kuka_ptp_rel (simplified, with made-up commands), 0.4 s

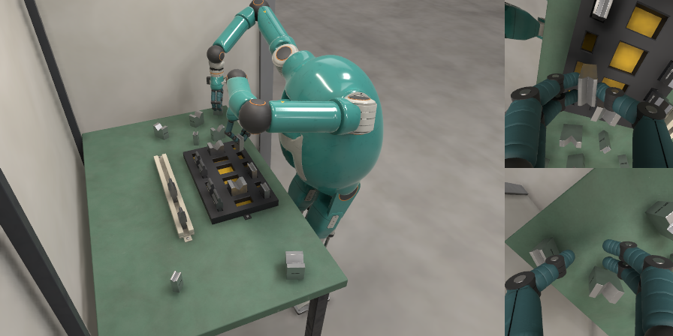R joints 67 117 -73 133 99 -66 -26, 272 -415 91, 1 1 -100, 51 86 1, 33, tips 0 -26 146, 12 24 147, -12 24 147. L joints 108 23 -77 107 -82 84 121, 299 -83 128, 0 1 -100, 96 27 1, 14, tips 0 14 143, 12 -16 145, -12 -17 145. Torso joints 481. Base. Camera 689 1041 926, -29 -73 -62, -93 37 -1

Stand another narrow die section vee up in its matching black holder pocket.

R: PTP_REL {A1 -3.18, A2 5.31, A3 -4.09, A4 -6.83, A5 2.90, A6 4.18, A7 -22.58}
R: GRIP(32.7)
L: PTP_REL {A1 1.10, A2 -13.59, A3 -1.01, A4 -13.93, A5 -1.92, A6 -0.73, A7 -14.01}
L: GRIP(0.1)
